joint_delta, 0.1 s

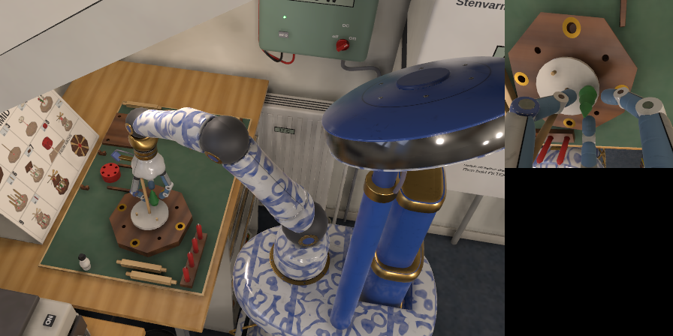R joints -17 27 -42 104 27 60 88, 487 -96 898, 0 9 -100, -56 -82 -8, 36, tips 0 -26 146, 22 13 146, -22 13 147. Torso joints 447. Base. Camera 52 721 2062, 12 -63 -77, -98 -19 0

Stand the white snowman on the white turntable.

R504497496474491528503500t500500501i500500500m501500500 B500500500
